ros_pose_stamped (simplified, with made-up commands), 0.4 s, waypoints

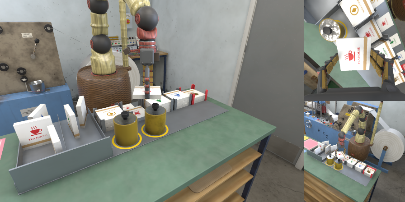R 600 15 184, 1 0 -100, -85 53 -1, 103. Base. Camera 1180 -327 456, -76 48 -43, 53 85 1
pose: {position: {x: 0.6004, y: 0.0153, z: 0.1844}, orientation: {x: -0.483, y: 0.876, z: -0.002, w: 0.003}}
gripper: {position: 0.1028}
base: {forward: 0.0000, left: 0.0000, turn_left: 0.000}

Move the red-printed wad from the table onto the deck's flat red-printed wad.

pose: {position: {x: 0.4994, y: 0.0103, z: 0.1207}, orientation: {x: -0.689, y: 0.725, z: -0.002, w: -0.001}}
gripper: {position: 0.0936}
